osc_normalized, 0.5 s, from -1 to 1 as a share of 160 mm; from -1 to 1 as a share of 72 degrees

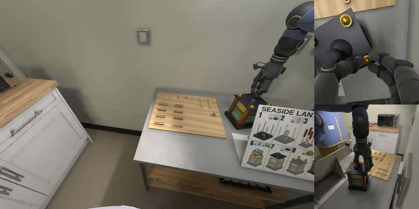R 850 -339 190, 0 -1 -100, 100 -6 0, 8, tips 0 -17 176, 15 14 177, -15 14 177. Base. Camera 135 21 611, 70 24 -68, 32 -95 -1

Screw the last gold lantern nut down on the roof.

[-0.001, 0.003, 0.000, 0.000, 0.004, -0.016, 1.00, 0.000, 0.000, 0.000, 0.000, 0.000, 0.000, 0.000, 0.000, 0.000, 0.000, 0.000, 0.000]
